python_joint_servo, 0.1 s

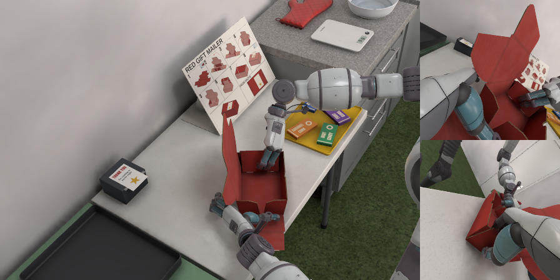R joints 48 35 -47 82 93 -69 -106, 658 -107 41, 29 28 -92, -49 87 11, 23, tips 26 38 152, 29 82 154, 6 80 152. L joints 14 35 -28 99 70 -19 30, 599 88 41, 12 -88 -46, -99 -14 0, 119, tips 21 44 130, 30 -161 129, 6 -161 131. Torso joints 539. Base. Camera 22 942 1338, 46 -55 -69, -81 -58 -8
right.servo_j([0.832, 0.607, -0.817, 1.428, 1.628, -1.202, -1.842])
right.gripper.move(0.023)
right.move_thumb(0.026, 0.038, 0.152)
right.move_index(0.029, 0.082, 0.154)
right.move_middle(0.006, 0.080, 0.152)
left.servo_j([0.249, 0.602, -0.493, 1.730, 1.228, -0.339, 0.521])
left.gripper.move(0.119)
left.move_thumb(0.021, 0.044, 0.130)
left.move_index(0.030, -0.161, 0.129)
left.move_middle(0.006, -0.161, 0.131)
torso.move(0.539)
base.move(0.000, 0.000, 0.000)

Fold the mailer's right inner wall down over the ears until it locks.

right.servo_j([0.836, 0.605, -0.820, 1.427, 1.624, -1.205, -1.835])
right.gripper.move(0.008)
right.move_thumb(0.024, 0.069, 0.141)
right.move_index(0.029, 0.059, 0.146)
right.move_middle(0.006, 0.070, 0.150)
left.servo_j([0.250, 0.603, -0.493, 1.731, 1.228, -0.340, 0.522])
left.move_index(0.030, -0.160, 0.130)
left.move_middle(0.006, -0.160, 0.132)
